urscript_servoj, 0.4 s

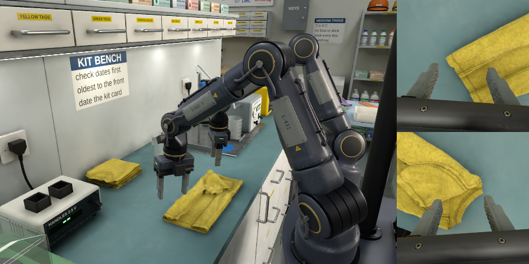R joints -27 33 -12 98 -20 54 -9, 476 -113 97, 7 -3 -100, 60 -80 7, 59. L joints -39 40 -38 95 1 51 -28, 499 154 86, 6 4 -100, -55 -83 -7, 68. Torso joints 529. Base. Camera 58 833 567, 44 -84 -33, -89 -46 1
servoj([-0.4704, 0.5821, -0.2070, 1.7059, -0.3426, 0.9384, -0.1518]) # right
rq_move(118) # right
servoj([-0.6743, 0.6922, -0.6706, 1.6564, 0.0200, 0.8909, -0.4832]) # left
rq_move(96) # left
set_torso([0.529])
set_base([0.000, 0.000, 0.0000])

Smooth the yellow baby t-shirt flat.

servoj([-0.4957, 0.6690, -0.2491, 1.6146, -0.2672, 0.9629, 0.0682]) # right
rq_move(109) # right
servoj([-0.6839, 0.7636, -0.6999, 1.5955, 0.1096, 0.9338, -0.2603]) # left
rq_move(89) # left
